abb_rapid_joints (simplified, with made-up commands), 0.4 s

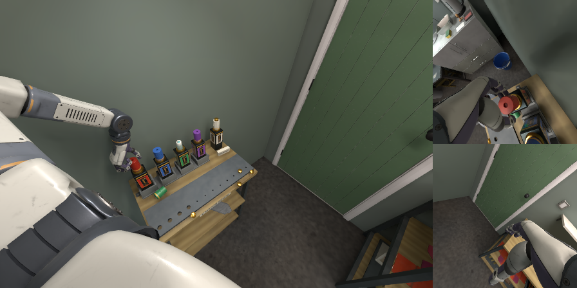R joints -1 142 -33 122 -32 7 163, 427 -456 392, 0 0 -100, 100 0 0, 96, tips 15 -12 123, 21 106 124, 4 106 125, -13 107 122, -28 104 102. L joints 4 113 -45 106 102 -61 168, 292 587 234, 36 -9 -93, 90 -24 37, 48, tips 15 -15 125, 23 -78 126, 7 -78 126, -10 -40 66, -21 -39 60. Torso joints 849. Base. Head 32 44. Camera 120 44 765, 61 38 -69, 53 -85 0
T_ROB_R: MoveAbsJ [-1.4,141.7,-33.4,122.2,-32.4,6.9,163.3], v10, fine, tool0;
T_ROB_R: g_MoveTo 96.0;
T_ROB_R: Set_thumb [14.9,-12.0,123.1];
T_ROB_R: Set_index [21.1,105.6,124.2];
T_ROB_R: Set_middle [3.9,106.3,125.3];
T_ROB_R: Set_ring [-12.5,106.7,121.6];
T_ROB_R: Set_little [-28.1,104.4,102.2];
T_ROB_L: MoveAbsJ [3.9,113.1,-45.3,106.4,101.7,-60.8,167.5], v10, fine, tool0;
T_ROB_L: g_MoveTo 47.7;
T_ROB_L: Set_thumb [15.3,-15.4,124.6];
T_ROB_L: Set_index [23.4,-78.2,125.6];
T_ROB_L: Set_middle [6.6,-77.8,125.6];
T_ROB_L: Set_ring [-9.9,-40.2,66.1];
T_ROB_L: Set_little [-21.4,-39.3,59.7];
Set_torso [849.2];
Set_base [0.0,0.0,0.0];
Set_head [32.0,44.0];

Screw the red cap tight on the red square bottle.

T_ROB_L: MoveAbsJ [3.9,113.2,-45.4,106.5,101.3,-60.6,166.2], v10, fine, tool0;
T_ROB_L: g_MoveTo 23.5;
T_ROB_L: Set_thumb [15.3,-22.8,124.6];
T_ROB_L: Set_index [23.4,-69.6,125.6];
T_ROB_L: Set_middle [6.6,-68.8,125.6];
T_ROB_L: Set_ring [-9.9,-40.2,65.6];
T_ROB_L: Set_little [-21.2,-39.3,59.8];
Set_base [0.0,0.1,0.0];
